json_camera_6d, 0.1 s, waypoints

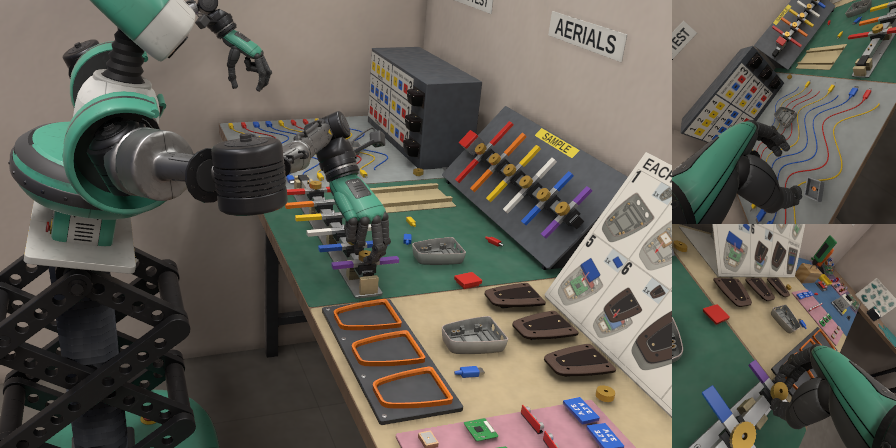R 52 49 1308, -4 90 42, 60 36 -71, 19, tips 15 30 124, 24 65 125, 6 63 125, -10 43 56, -22 42 51. L -230 -361 1930, -4 90 43, -99 -10 13, 50, tips 15 -14 125, 24 -79 125, 7 -80 125, -10 -40 66, -21 -39 59. Base. Camera 670, 4 -91 -42
{"right": {"position": [0.052, 0.049, 1.308], "rotation": [0.799, -0.227, 0.557, 0.600, 0.360, -0.714], "gripper": 0.019, "thumb": [0.015, 0.030, 0.124], "index": [0.024, 0.065, 0.125], "middle": [0.006, 0.063, 0.125], "ring": [-0.010, 0.043, 0.056], "little": [-0.022, 0.042, 0.051]}, "left": {"position": [-0.230, -0.361, 1.930], "rotation": [-0.157, 0.418, -0.895, -0.987, -0.101, 0.126], "gripper": 0.050, "thumb": [0.015, -0.014, 0.125], "index": [0.024, -0.079, 0.125], "middle": [0.007, -0.080, 0.125], "ring": [-0.010, -0.040, 0.066], "little": [-0.021, -0.039, 0.059]}, "base": [0.000, 0.000, 0.000]}

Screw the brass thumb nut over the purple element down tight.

{"right": {"position": [0.052, 0.048, 1.308], "rotation": [0.329, -0.392, 0.859, 0.943, 0.178, -0.280], "gripper": 0.024, "thumb": [0.014, 0.028, 0.123], "index": [0.024, 0.067, 0.124], "middle": [0.006, 0.066, 0.125], "ring": [-0.010, 0.044, 0.055], "little": [-0.021, 0.040, 0.053]}, "left": {"position": [-0.230, -0.362, 1.929], "rotation": [-0.166, 0.411, -0.896, -0.985, -0.105, 0.135], "gripper": 0.050, "thumb": [0.015, -0.014, 0.125], "index": [0.024, -0.079, 0.125], "middle": [0.007, -0.080, 0.125], "ring": [-0.010, -0.040, 0.066], "little": [-0.021, -0.039, 0.060]}, "base": [0.000, 0.000, 0.000]}
